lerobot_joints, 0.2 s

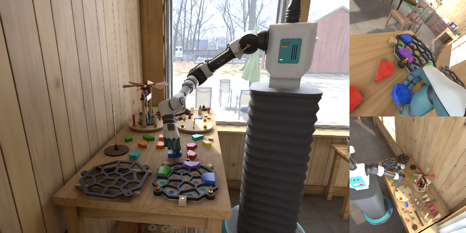R joints -17 57 92 83 -45 -47, 343 -464 25, 0 0 -100, 83 56 0, 38, tips 15 16 124, 24 71 125, 6 68 126, -10 40 65, -21 39 59. Torso joints 461. Base. Camera 1229 -104 489, -89 -36 -29, -37 93 0
{"j1.pos": -17.1, "j2.pos": 56.6, "j3.pos": 91.6, "j4.pos": 83.5, "j5.pos": -44.7, "j6.pos": -47.2, "grip.pos": 39, "thumb_x.pos": 15.0, "thumb_y.pos": 16.3, "thumb_z.pos": 124.4, "index_x.pos": 23.6, "index_y.pos": 70.6, "index_z.pos": 125.4, "middle_x.pos": 6.5, "middle_y.pos": 67.8, "middle_z.pos": 125.9, "ring_x.pos": -9.9, "ring_y.pos": 40.0, "ring_z.pos": 65.5, "little_x.pos": -21.3, "little_y.pos": 38.8, "little_z.pos": 58.9, "t1.pos": 461.4, "forward.pos": 0.0, "left.pos": 0.0, "turn_left.pos": 0.0}

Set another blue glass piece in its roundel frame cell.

{"j1.pos": -17.2, "j2.pos": 56.7, "j3.pos": 91.7, "j4.pos": 83.5, "j5.pos": -44.7, "j6.pos": -47.1, "grip.pos": 23, "thumb_x.pos": 16.1, "thumb_y.pos": 33.4, "thumb_z.pos": 121.4, "index_x.pos": 23.4, "index_y.pos": 62.5, "index_z.pos": 123.5, "middle_x.pos": 5.6, "middle_y.pos": 62.6, "middle_z.pos": 123.4, "ring_x.pos": -9.9, "ring_y.pos": 40.0, "ring_z.pos": 63.0, "little_x.pos": -20.3, "little_y.pos": 39.8, "little_z.pos": 55.9, "t1.pos": 461.4, "forward.pos": -0.1, "left.pos": 0.1, "turn_left.pos": 0.0}
